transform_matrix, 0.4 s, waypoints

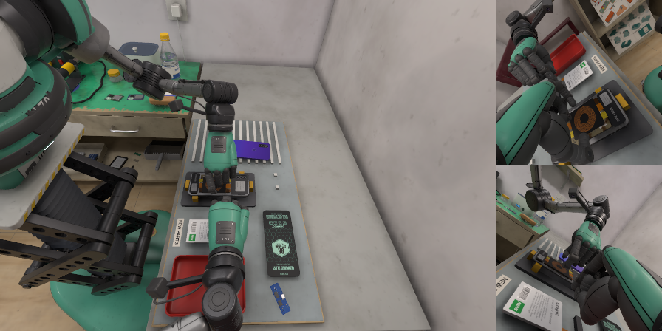R 432 -72 71, -1 64 -77, 1 77 64, 0, tips 21 44 81, 17 47 124, 6 44 74, -10 40 66, -22 38 60. L 409 30 55, 0 2 -100, -1 100 2, 31, tips 16 -16 107, 16 -79 108, 7 -44 74, -10 -41 66, -21 -39 60. Base. Camera 457 -335 538, 6 65 -75, 100 -2 6
right matrix: -1.000 0.009 -0.009 0.432 0.001 0.772 0.635 -0.072 0.012 0.635 -0.772 0.071; gripper: 0.000; thumb: 0.021 0.044 0.081; index: 0.017 0.047 0.124; middle: 0.006 0.044 0.074; ring: -0.010 0.040 0.066; little: -0.022 0.038 0.060
left matrix: -1.000 -0.007 0.000 0.409 -0.007 1.000 0.016 0.030 0.000 0.016 -1.000 0.055; gripper: 0.031; thumb: 0.016 -0.016 0.107; index: 0.016 -0.079 0.108; middle: 0.007 -0.044 0.074; ring: -0.010 -0.041 0.066; little: -0.021 -0.039 0.060
base: 0.000 0.000 0.000

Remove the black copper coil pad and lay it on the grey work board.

right index: 0.017 0.047 0.125; little: -0.022 0.038 0.059
left matrix: -1.000 -0.016 -0.002 0.408 -0.016 1.000 0.007 0.026 0.002 0.007 -1.000 0.044; thumb: 0.016 -0.015 0.107; index: 0.015 -0.079 0.108; ring: -0.010 -0.041 0.065
